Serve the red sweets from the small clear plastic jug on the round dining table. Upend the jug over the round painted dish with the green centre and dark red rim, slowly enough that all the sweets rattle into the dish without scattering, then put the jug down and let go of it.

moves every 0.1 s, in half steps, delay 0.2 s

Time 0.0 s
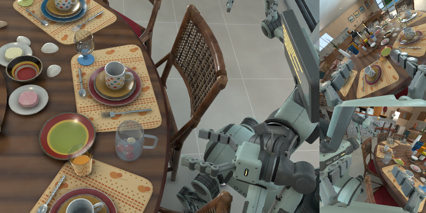C554 R589662465466530411407502537116e648720527 L536664346411524539546541579116e571723284

hold
L497504492500496498500e512500497
L492512479499490494500e537502491
L485518461499484488500e563502483
L479524448500478482500e583492481
L479526442500470478500e590476478
L479524442502464476500e571458480
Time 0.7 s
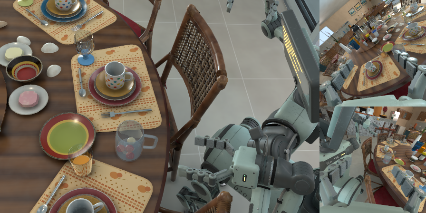C554 R589662465466530411407502537116e648720527 L533667340410530531541538583116e579723282

L482518453504460474500e552432479
L486512471504460474500e545404482
L488502499506462475500e517386487
Re500498500 L488498529508464477500e476374496
L486500553510468479500
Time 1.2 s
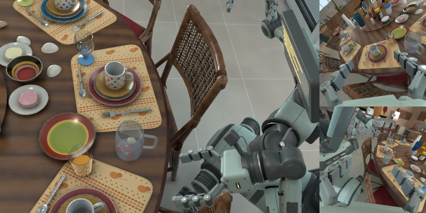C554 R589662465466530411407502537116e648720527 L528671329416554498515527595116e597702276

L484504572513476483500
L479508582513482487500e454388526
L473516589511486489500e465390533
L470522591511492491500e463402541
L466528591513496493500
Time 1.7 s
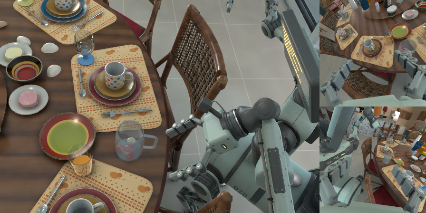C554 R589662465466530411407502537116e648720527 L524672346426566486497517599116e586674279

L463534587514498495500
L461538586514498495500
L459540582512500497500
L460538574510502499500
L465536563510504499500
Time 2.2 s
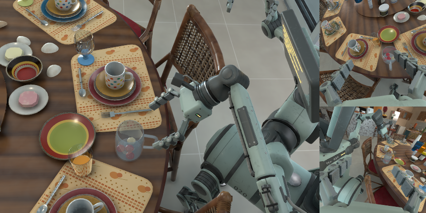C554 R589662465466530411407502537116e648720527 L513682372432572490492506599116e572648295

L472530549510504499500
L479520534
L487508517504502500500
L496502504
hold
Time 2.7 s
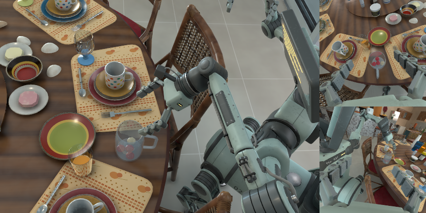C554 R589662465465530411407502537116e648720527 L506689383432573495493501600116e565642303

hold
R500502500 L500502500
R500512500e498512500 L500512500e502512500
R500528500e498528500 L500528500e502528500
R500542500e500542500 L500542500e500540500
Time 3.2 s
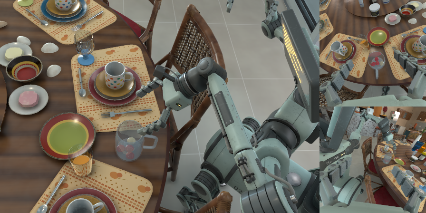C554 R589664465466530411407502537116e648721527 L506690384432574496493500600116e565643303

R500550500e504548500 L500550500e498544500
R500550500e504548500 L500550500e498544500
R500546500e502544500 L500546500e498542500
R500538500e498538500 L500540500e500540500
R500536500e498536500 L500536500e500540500
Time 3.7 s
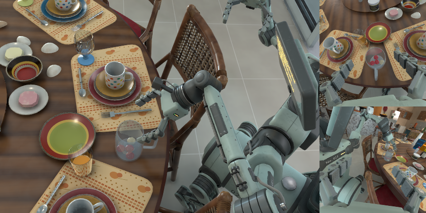C554 R589675465466530411407502537116e648731527 L506702384432574496493500600116e565653303

R500530500e494532501 L500528500e502538500
R500516500e494518501 L500514500e504524500
hold
L500500500
L500502500
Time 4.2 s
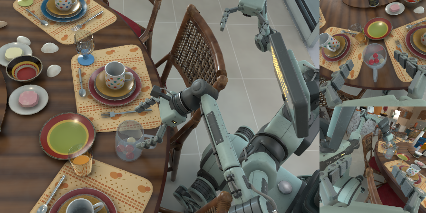C554 R589682465466530411407502537116e647740527 L506709384432574496493500600116e565663303

hold
R500500500 L500502500
L498516500
L496538502
L492562503498500502500
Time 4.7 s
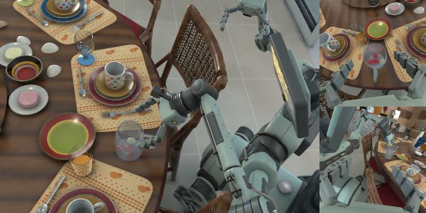C554 R589682465466530411407502537116e647740527 L506709384432574496493500600116e565662303

L492578503
L492576503500500502500
L494566501
L496552500
L498540500
